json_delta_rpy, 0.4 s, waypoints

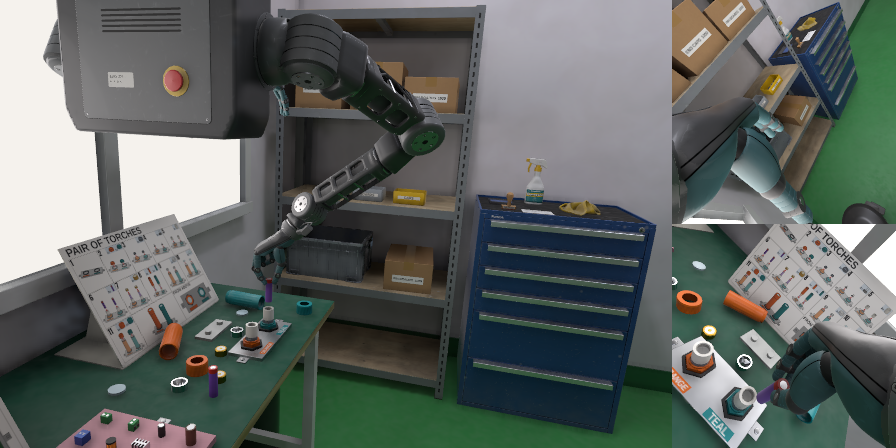R 306 -58 143, 1 0 -100, -27 96 0, 10, tips 16 32 124, 24 57 125, 6 58 126, -10 43 56. L 680 98 589, 0 1 -100, -82 58 0, 96, tips 15 12 123, 21 -106 124, 4 -106 125, -13 -107 122. Base. Camera -742 -505 563, 94 24 -22, 26 -97 4

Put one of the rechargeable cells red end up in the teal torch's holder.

{"right": {"position": {"x": -17.1, "y": -4.3, "z": -2.0}, "rotation": {"roll": -0.4, "pitch": 0.5, "yaw": -0.7}, "grip": 0.00, "thumb": {"thumb_x": 0.1, "thumb_y": 10.8, "thumb_z": -2.9}, "index": {"index_x": -0.8, "index_y": -3.6, "index_z": -1.1}, "middle": {"middle_x": -0.2, "middle_y": -6.5, "middle_z": -3.0}, "ring": {"ring_x": 0.0, "ring_y": -0.5, "ring_z": 0.2}}, "left": {"position": {"x": -0.2, "y": 0.3, "z": -0.5}}}
